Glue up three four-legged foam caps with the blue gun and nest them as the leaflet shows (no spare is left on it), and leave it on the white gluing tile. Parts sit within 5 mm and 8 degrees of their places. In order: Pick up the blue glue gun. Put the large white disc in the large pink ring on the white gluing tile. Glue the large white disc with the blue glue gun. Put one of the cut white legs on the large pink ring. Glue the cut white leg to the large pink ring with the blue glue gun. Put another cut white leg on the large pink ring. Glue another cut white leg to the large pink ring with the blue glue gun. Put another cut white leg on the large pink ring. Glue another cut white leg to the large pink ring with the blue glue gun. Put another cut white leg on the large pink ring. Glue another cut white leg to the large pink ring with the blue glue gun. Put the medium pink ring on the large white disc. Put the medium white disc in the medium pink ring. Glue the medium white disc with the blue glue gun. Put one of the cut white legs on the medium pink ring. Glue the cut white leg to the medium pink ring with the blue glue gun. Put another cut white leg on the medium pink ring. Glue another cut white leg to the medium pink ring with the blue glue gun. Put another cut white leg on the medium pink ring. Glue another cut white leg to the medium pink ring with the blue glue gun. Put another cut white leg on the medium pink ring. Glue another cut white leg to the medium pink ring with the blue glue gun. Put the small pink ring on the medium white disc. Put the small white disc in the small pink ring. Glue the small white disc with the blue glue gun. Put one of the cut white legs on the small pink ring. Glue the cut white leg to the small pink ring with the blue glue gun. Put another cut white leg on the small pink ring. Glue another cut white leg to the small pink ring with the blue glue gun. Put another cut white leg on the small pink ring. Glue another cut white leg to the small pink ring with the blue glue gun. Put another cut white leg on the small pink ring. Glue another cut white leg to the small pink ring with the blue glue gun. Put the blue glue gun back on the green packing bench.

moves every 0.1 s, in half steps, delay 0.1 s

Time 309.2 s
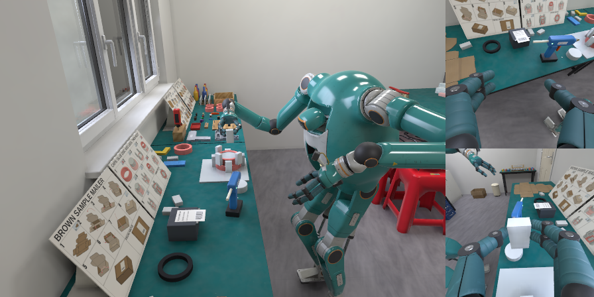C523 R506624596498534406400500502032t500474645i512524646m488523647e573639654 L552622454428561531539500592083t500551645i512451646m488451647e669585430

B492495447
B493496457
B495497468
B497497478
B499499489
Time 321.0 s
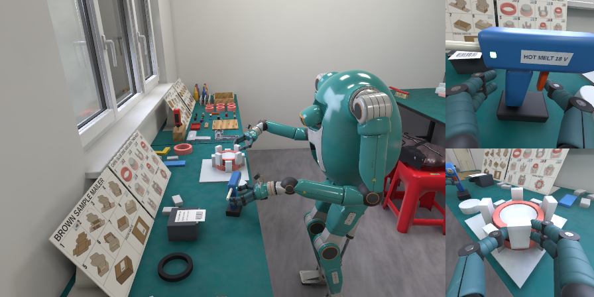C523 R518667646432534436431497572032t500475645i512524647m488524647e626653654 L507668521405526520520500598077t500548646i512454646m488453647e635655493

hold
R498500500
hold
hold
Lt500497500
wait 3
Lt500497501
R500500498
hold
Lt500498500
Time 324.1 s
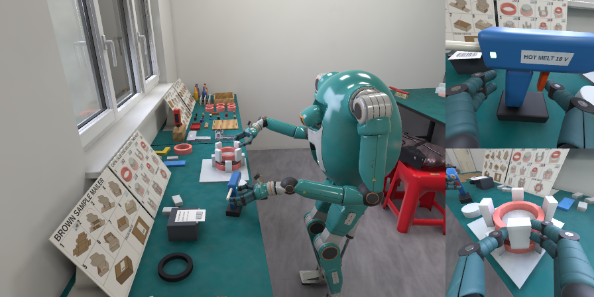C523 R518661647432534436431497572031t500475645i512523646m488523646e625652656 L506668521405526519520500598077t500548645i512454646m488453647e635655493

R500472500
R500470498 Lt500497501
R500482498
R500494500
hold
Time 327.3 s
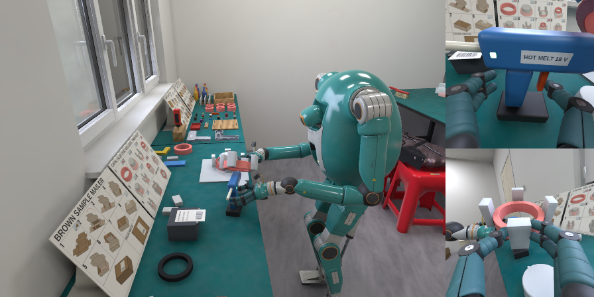C523 R523654571455476414411512544031t500475645i512523646m488523646e623656621 L506668521405526519520500598077t500548646i512454646m488453647e635655493

hold
R499498488
R498498476e498500500 Lt500498500
R495498472e494500505
R496500476e494500505
R496500478e496500496
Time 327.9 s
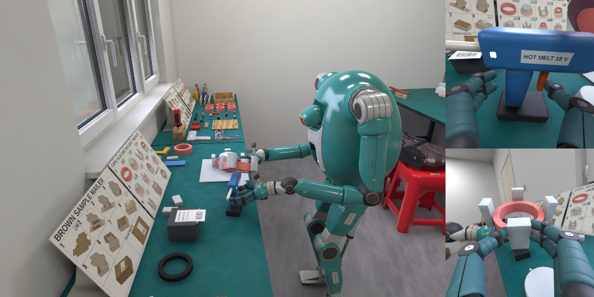C523 R523654567455476414411512544031t500475645i512523646m488523646e622656621 L506668521405526519520500598076t500547645i512454646m488453647e635655493

R496500482
hold
Lt500498501
R500500500 Lt500499501i500505501m500504500
Li500505500m500505500
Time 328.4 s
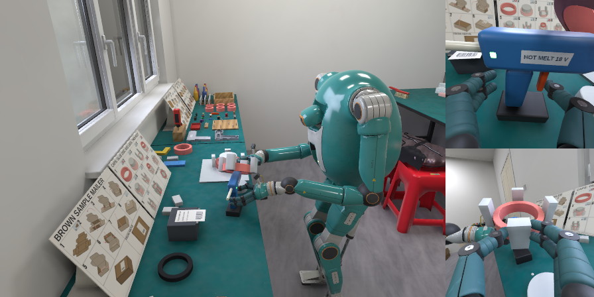C523 R522654563455476414411512543031t500475645i512523646m488523646e622656620 L506668521405526519520500598077t500548645i512454646m488453647e635655493

Lt500500499i500505500m500505500
Lt500500499i500505500m500505500
Li500505500m500505500
Lt500499500i500505500m500505500
Li500505500m500505500
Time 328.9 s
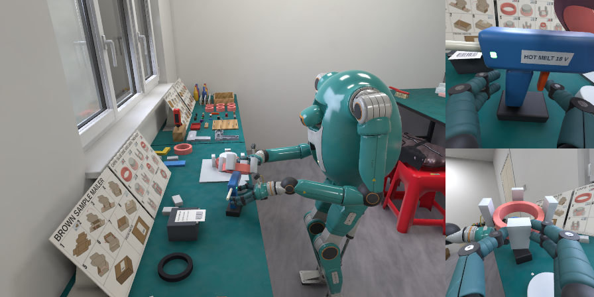C523 R522654563455476414411512544031t500475645i512523646m488523646e622656620 L506668521405526519520500598072t500549645i512460647m488459647e635655493

Li500505500m500505500
Li500505500m500505500
Li500505500m500505500
Li500505500m500505500
Li500505500m500505500
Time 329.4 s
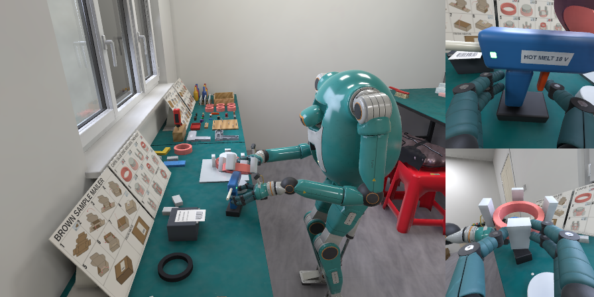C523 R522654563455476414411512544031t500475645i512523646m488523646e622656620 L506668521405526519520500598064t500549645i512468647m488467647e635655493

Li500505500m500505500
Li500505500m500501500
Lt500494500i500503499m500504499
Lt500482499i500510497m500511497
Lt500472496i500517494m500519494
Lt500471495i500521493m500522493
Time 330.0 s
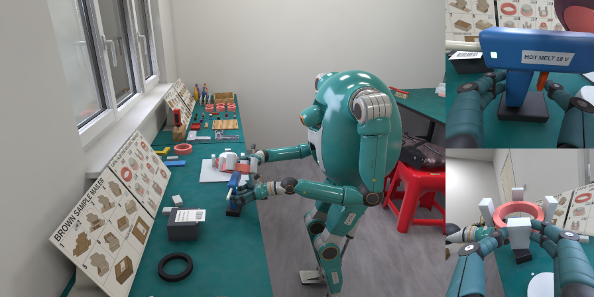C523 R522654563455476414411512544031t500475645i512523646m488523646e622656620 L506668521405526519520500598056t500545645i512473646m488471647e635655493

Lt500474494i500523493m500524493
Li500524493m500525493
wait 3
Lt500487498i500512497m500512497
Lt500499500i500501500m500501500
Lt500501500i500499500m500499500
Lt500502500i500497500m500497500
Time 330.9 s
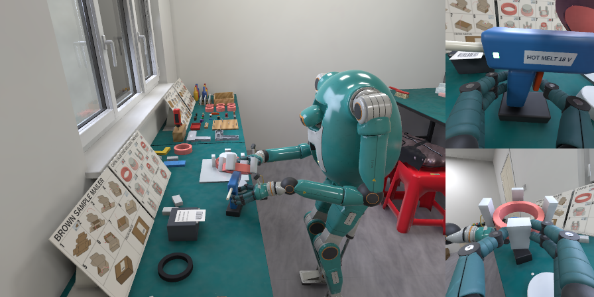C523 R522654563455476414411512544031t500475645i512523646m488523646e622656620 L506668520405526519520500598047t500539645i512476647m488474647e635655493

Lt500501500i500497500m500498500
Lt500504500i500489500m500490500
Lt500511500i500479499m500481499
Lt500511500m500482499
Li500489500m500490500
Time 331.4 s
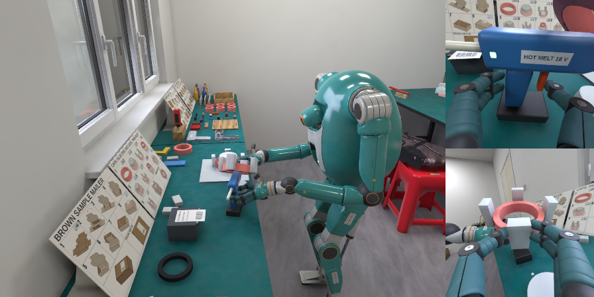C523 R522654563455476414411512544031t500475645i512523646m488523646e622656620 L507668521405526519520500598069t500549645i512464647m488462647e635655493

Lt500499500i500497500m500498500
Lt500494500i500501500
Lt500492500
R503500512
R510500535
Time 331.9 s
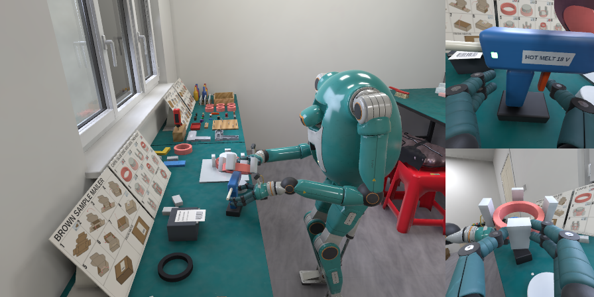C523 R522654563455476414411512544031t500475645i512523646m488523646e622656620 L506668521405526519520500598082t500552645i512453646m488453647e635655493

R512500561
R510496579502502498500 Lt500497500
R505494590508506497500
R502492594514510495500 Lt500497500
R498488599519512492500
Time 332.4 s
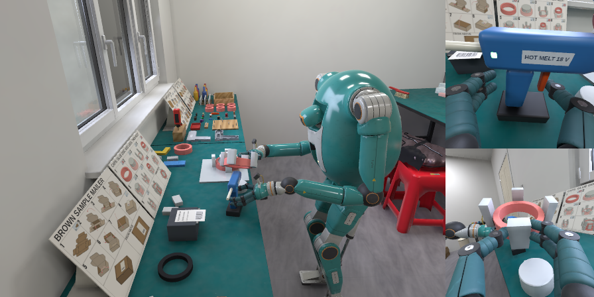C523 R524653577453478414412513545031t500475645i512523646m488523646e626657629 L506668521405526519520500598079t500549645i512453646m488453647e635655493

R494488599521514492500 Lt500497500
R492490599523514492500
R492490599523514490500 Lt500497500
R492490597523514490500 Lt500496500
R490492600525514489500
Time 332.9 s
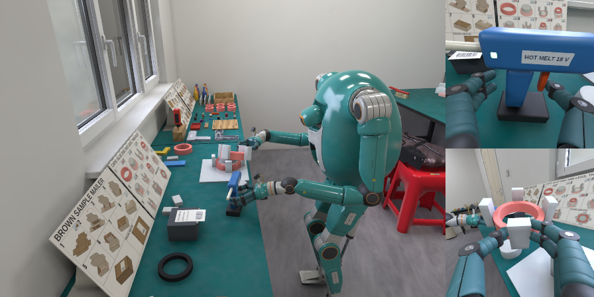C523 R522651607442501419419509558031t500475645i512523646m488523646e630655647 L506668521405526519520500598078t500548645i512453646m488453647e635655493

R488494600525514489500
R490496600525514489500
R490502598525514489500 Lt500497501
R490506594525512489500
R490514575519508492500
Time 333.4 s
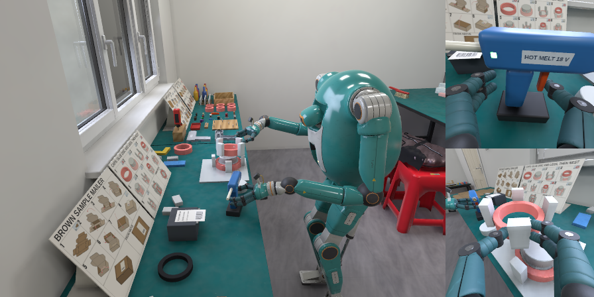C523 R519651634433525430428501569031t500475645i512523646m488523646e631648665 L506668521405526519520500598077t500547645i512453646m488453647e635655493

R492522555512506497500 Lt500497500
R495522529
R499510512
hold
hold
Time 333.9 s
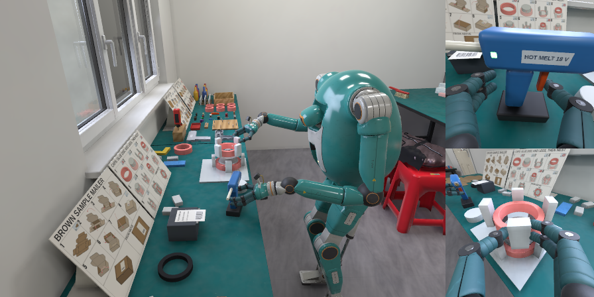C523 R518655647431534436431497572031t500475645i512523646m488523646e630645671 L507668521405526520520500598077t500547646i512453646m488453647e635655493

R500500498500500498500
hold
Lt500498499
hold
R500506500
R498516500
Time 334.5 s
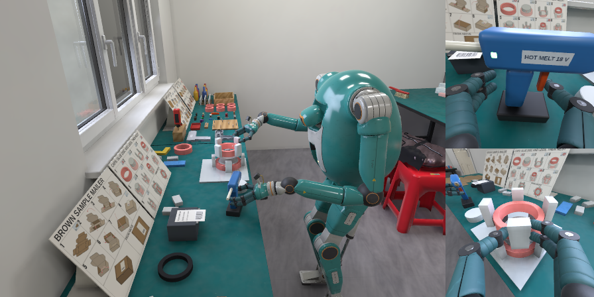C523 R518655647432535436431497572031t500475645i512523646m488523646e630645671 L506668521405526519520500598077t500548645i512453646m488453647e635655493

R498520498500498502500
R500516498
R500514500
R500512500
R500510500
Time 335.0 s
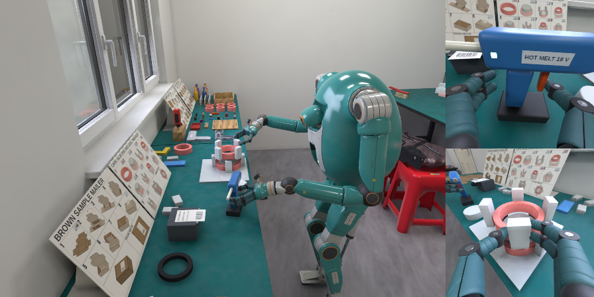C523 R518659647432534435430497572031t500475645i512523646m488523646e630646670 L506668521405526519520500598077t500548645i512453646m488453647e635655493

R500510500 Lt500497501
R500508500
hold
hold
hold
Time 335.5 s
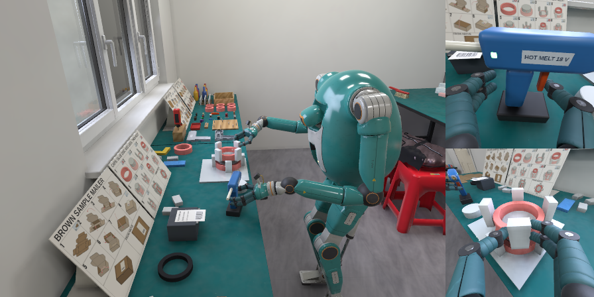C523 R518661647432534435430497572031t500475645i512523646m488523646e630647669 L507668521405526519520500598077t500548646i512453646m488453647e635655493

R500510500502500498500
R500518500
R500522500
R500520498500502500500
R500516500
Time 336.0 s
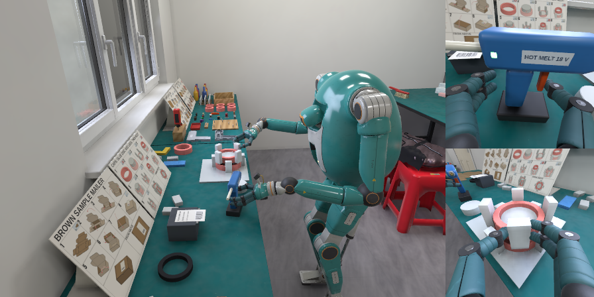C523 R517665647432535436430497572031t500475645i512523646m488523646e630647669 L507668521405526520520500598077t500547646i512453646m488453647e635655493

R500512500
R500506498 Lt500498499
hold
R500502498
hold
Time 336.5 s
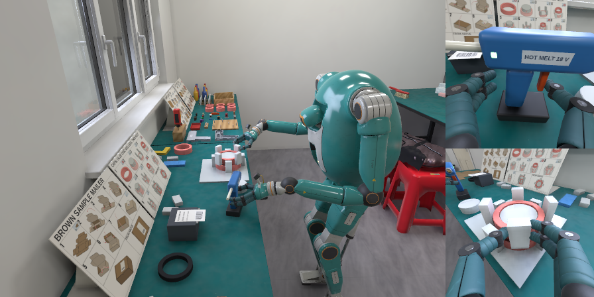C523 R517667646432535436431497572031t500475645i512523646m488523646e630647667 L506668521405526519520500598078t500548645i512453646m488453647e635655493

Lt500497500
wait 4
R498500498 Lt500497501
hold
hold
hold
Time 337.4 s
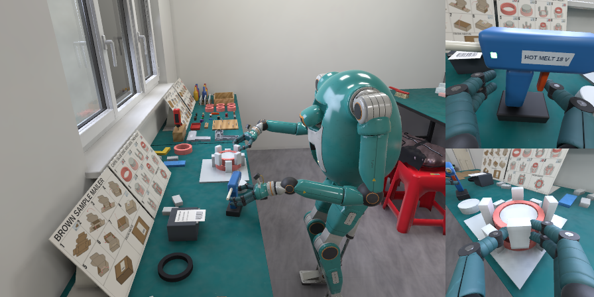C523 R517667646432535436431497572031t500475645i512523646m488523646e630647667 L506668521405526519520500598077t500548645i512453646m488453647e635655493

hold
Lt500497500
hold
hold
hold
hold
R500500498
Lt500497499
hold
hold
hold
Lt500498500
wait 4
R498500498
Lt500498501
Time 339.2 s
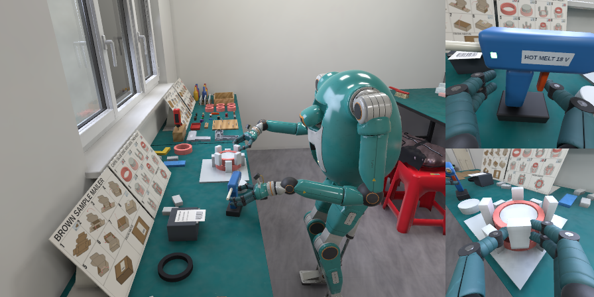C523 R517667646432535436431497572031t500475645i512523646m488523646e630648667 L506668521405526519520500598077t500548645i512453646m488453647e635655493

hold
hold
R502500502 Lt500497500
R504500504
hold
hold
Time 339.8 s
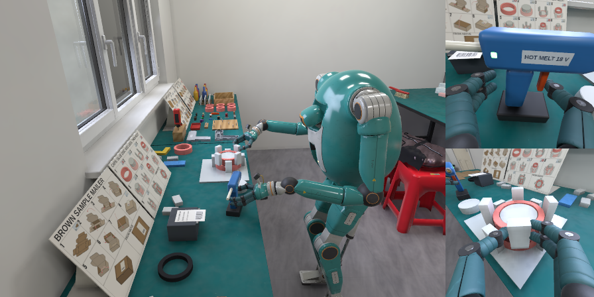C523 R517667646431535436431497572031t500475645i512523646m488523646e630648667 L507668521405526520520500598077t500548646i512453646m488453647e635655493

hold
R502500504
R505500506
R502500504
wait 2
R498500498
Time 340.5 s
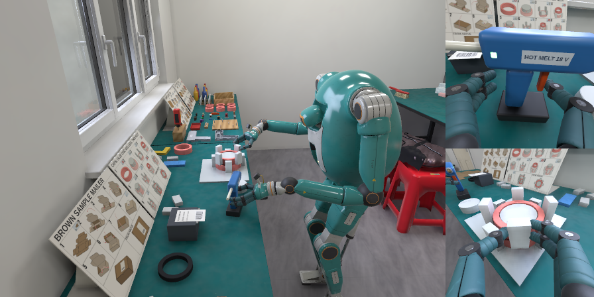C523 R518667647431535436431497572031t500475645i512523646m488523646e631647668 L507668521405526519520500598077t500548646i512453646m488453647e635655493

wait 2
R500500498
hold
R500500498
Lt500497499
hold
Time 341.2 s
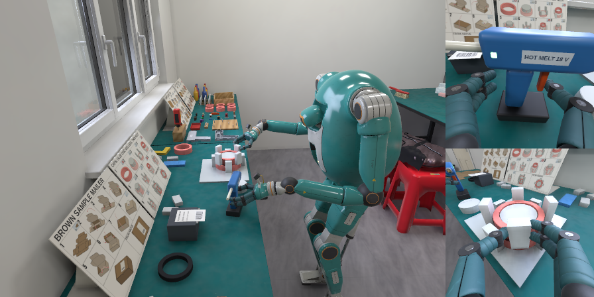C523 R518667646432535436431497572031t500475645i512523646m488523646e630647667 L507668521405526519520500598077t500547645i512453646m488453647e635655493

R498500498
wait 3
R500500498 Lt500498500
hold
Lt500498501
hold
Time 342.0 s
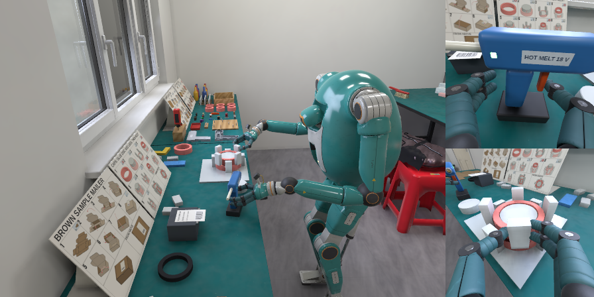C523 R517667646432535436431497572031t500475645i512523646m488523646e630648667 L506668521405526519520500598077t500547645i512453646m488453647e635655493

R500500498
hold
Lt500497500
R498500498
hold
hold
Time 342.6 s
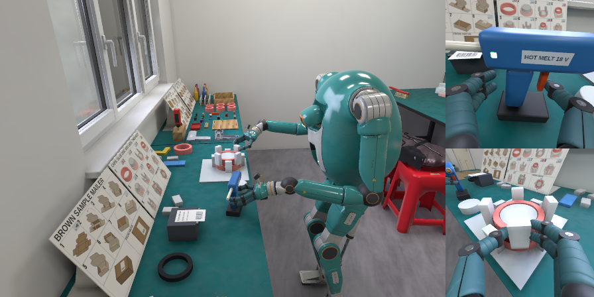C523 R517667646432535436431497572031t500475645i512523646m488523646e630648667 L507668521405526519520500598077t500548646i512453646m488453647e635655493

Lt500497500
hold
R500500498
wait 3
R498500498
hold
hold
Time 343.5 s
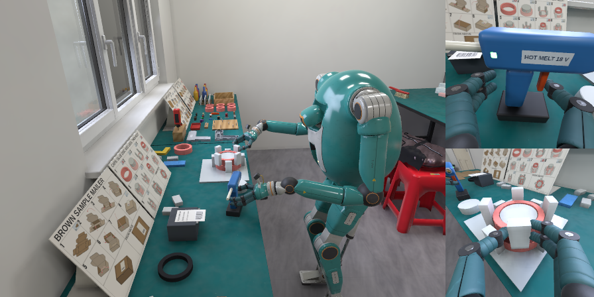C523 R517667645432535436431497572031t500475645i512523646m488523646e630648667 L507668521405526519520500598077t500548646i512453646m488453647e635655493

hold
R500500498
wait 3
R498500498
Lt500497499
hold
hold
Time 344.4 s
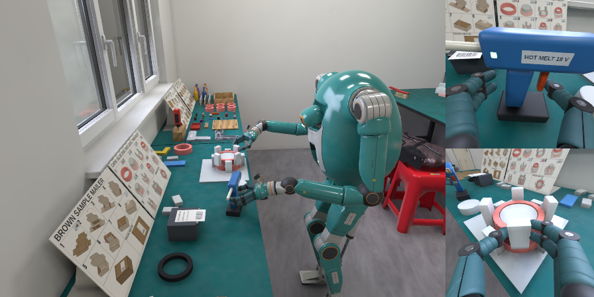C523 R516667645432535436431497572031t500475645i512523646m488523646e629648667 L506668521405526519520500598077t500547645i512453646m488453647e635655493

R502500502 Lt500497500
R504500504
R505500506
R503500506
R502500504
R502500504
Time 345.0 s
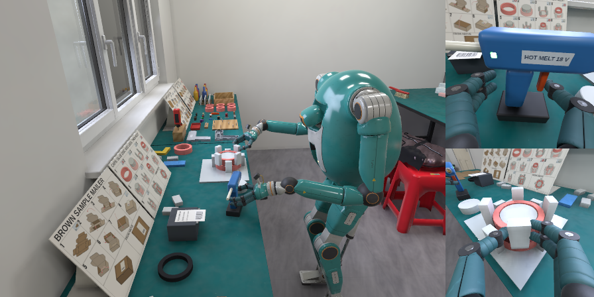C523 R517667646432535436431497572031t500475645i512523646m488523646e630648667 L506668521405526519520500598077t500547645i512453646m488453647e635655493

Lt500497501
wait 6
R500500498
hold
hold
Lt500498499
hold
Rt500511497i500492498m500491498
Rt500504499i500497499m500497499
Rt500499500i500501500m500501500
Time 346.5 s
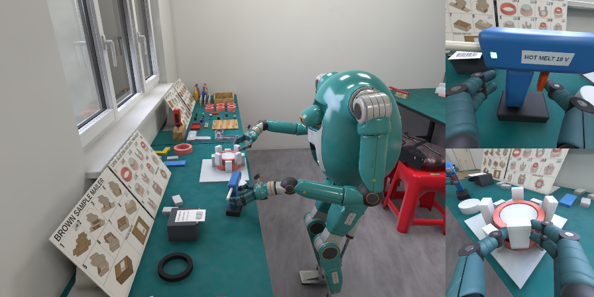C523 R518667646432535436431497572031t500475645i512523646m488523646e630648667 L506668521405526519520500598077t500548645i512453646m488453647e635655493

Rt500498500i500502500m500502500
Rt500497500i500503500m500503500
Rt500496500i500504500m500504500
Rt500493500i500507500m500508500
Rt500495500 Lt500497501
hold
Ri500502500
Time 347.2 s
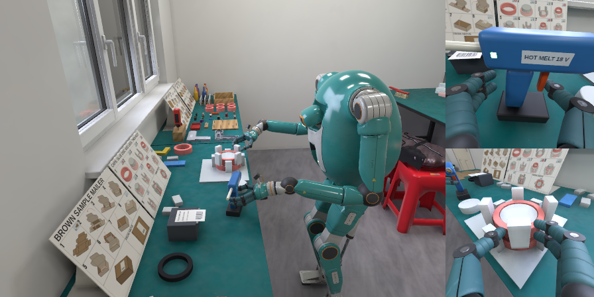C523 R518667646432535436431497572048t500467645i512531646m488532647e630648667 L506668521405526519520500598077t500548645i512453646m488453647e635655493

R502496502t500504500i500496500m500496500 L502500500t500500501i500497500m500497500
R509478507t500503500i500498500m500497500 L512496503t500501500
R518458518t500510499i500492499m500492499 L528492503t500501500
R524446534503500494500t500502500i500499500m500498500e515482531 L546488497t500501500m500499500
R526448554505502485500t500509498i500493499m500492498 L559480488500502500500t500502500
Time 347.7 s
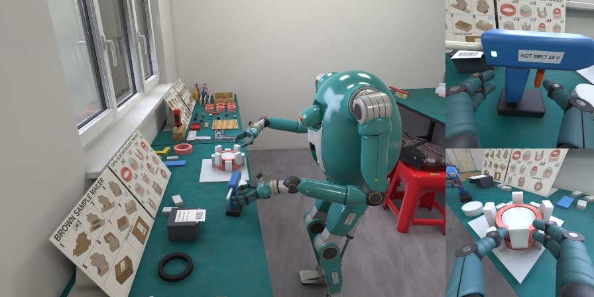C523 R520661649432536436431497572038t500473645i512528646m488528646e632646669 L511667521405526519520500598081t500549646i512451646m488451647e638655493

R524464576509506471500t500497501i500501501m500501501 L561464468498506496500
R524484594514510458500t500497501 L559446446495510490500e537462396
R526498610519514450500m500503501 L549430427494514485500e510436350
R528506616521516448500 L537422416492520479500e488406324
R526506612521516452500 L529420413490522477500e479388335
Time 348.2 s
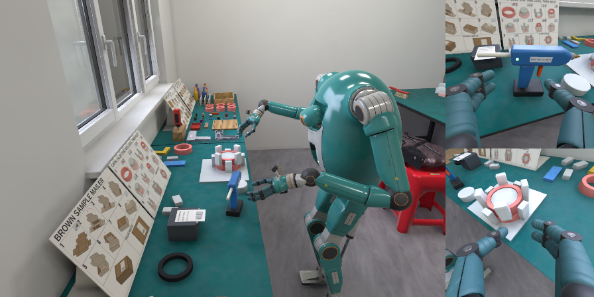C523 R527656673444564448439510579039t500471645i512527647m488527647e632633687 L526654508410535526528502596082t500550646i512451646m488451647e649647473

R523510602522516456500 L525422415490524477500e482378363
R519510588520516462500 L521420415492524477500e488368385
R518508575517514470500 L519418416492524479500e492348400
R514508559512510479500 L518424420492522481500e496352424
R511506547507506487500 L515432428494520483500e499386454
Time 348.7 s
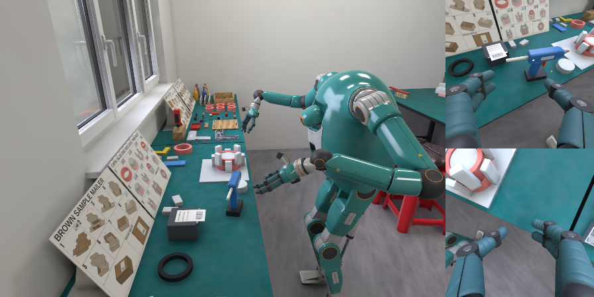C523 R534659698465588467455515588040t500471645i512528647m488528647e626617699 L533633486426555539548503587082t500550646i512451646m488451647e645613437

R507506527503504494500 L511446447497514486500
R501500510 L506458463499508494500
R500502502 L506480479500504496500
R500500500 L503494492
hold
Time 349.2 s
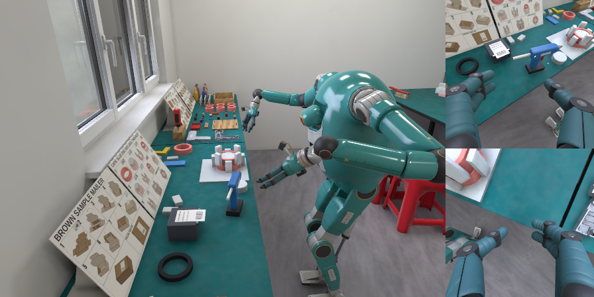C523 R535660703468590470458515590040t500471645i512528647m488528647e625614700 L535622475435562544557500582082t500550646i512451646m488451647e645596430

L498500500
hold
B503499506
B508495518
B514491533
R496504502500500498500 B520487547
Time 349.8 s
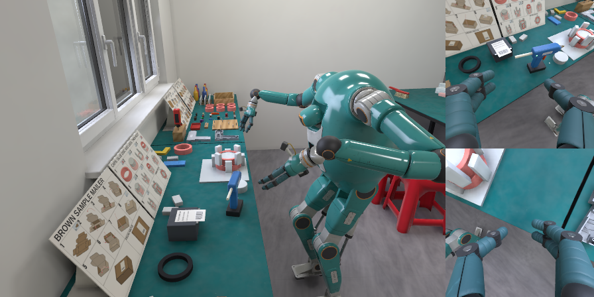C523 R528659700469590469455514588040t500471645i512528647m488528647e621614701 L537622472433561542554500584082t500550646i512451646m488451647e647595431

B525484558
B529482566
B531481571
B532481574
B532481572
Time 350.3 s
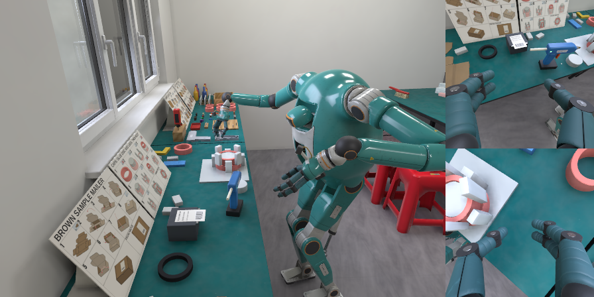C523 R490660683476590464438515577040t500471645i512528647m488528647e578614702 L545622462426562527535500594082t500550646i512451646m488451647e662596445

B530482567
B526484559
B521487549
B515491536
B509494522
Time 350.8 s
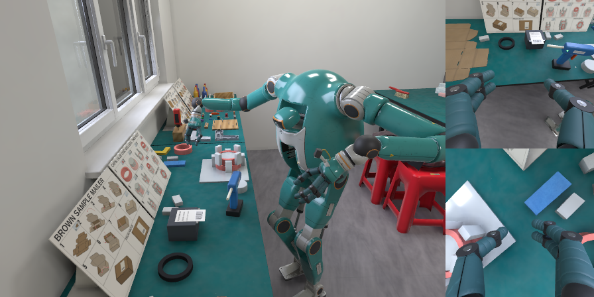C523 R449660652486590459421515559040t500471645i512528647m488528647e532614693 L557622452422562508511500599082t500550646i512451646m488451647e675596463

hold
hold
hold
hold
hold
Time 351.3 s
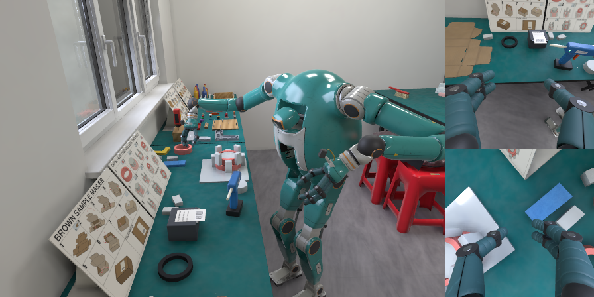C523 R447660649487590459419515557040t500471645i512528647m488528647e526614691 L559622451421562506508500600082t500550646i512451646m488451647e677596466

hold
hold
hold
R496500520506504496500
R489502541514506493500
R482502560520510489500
